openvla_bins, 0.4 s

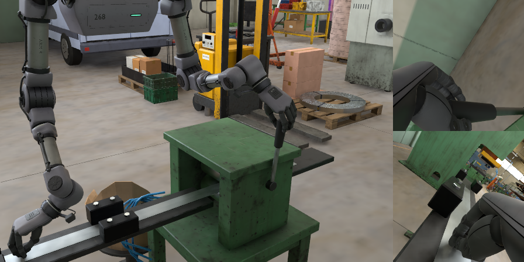R -518 368 1154, -26 95 18, -78 -10 -62, 0, tips 11 47 121, 20 43 122, 5 54 126, -11 51 122, -29 52 110. L 283 -15 1293, 32 78 54, -57 -29 77, 26, tips 15 -25 124, 22 -66 125, 5 -65 126, -12 -59 122, -31 -60 109. Camera 1565, 0 -93 -36

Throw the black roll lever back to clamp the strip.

128 103 119 128 128 128 0 128 128 128 128 128 128 128 128 128 128 128 128 128 128 128 128 128 128 128 128 128 29 128 128 128 128 128 128 128 128 128 128 128 128 128 128 128
